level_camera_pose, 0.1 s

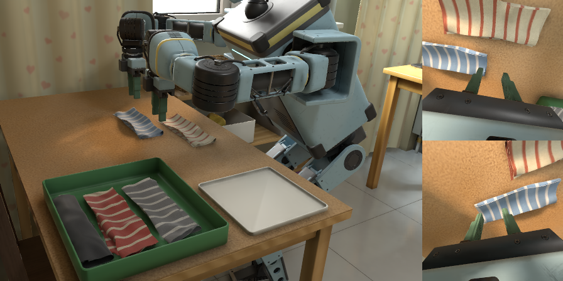R -234 425 1346, 2 100 -6, 46 -7 -88, 42. L -131 423 1156, -2 100 5, 47 5 -88, 42. Base. Camera 506, 2 40 92, 100 -5 0
R441606586502600494546493412042 L467606539498600505547505412042 B500500500

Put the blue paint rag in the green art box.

R439607592502600495550494414042 L467607546498600505550505413042
